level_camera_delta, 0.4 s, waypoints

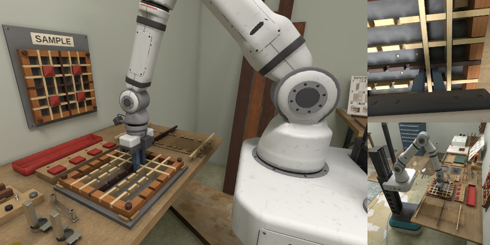R -143 338 559, 0 100 0, 47 0 88, 15. Base. Camera 361, 0 31 95, 100 -1 0

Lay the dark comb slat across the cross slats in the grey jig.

R500489501500500500507 B501500501
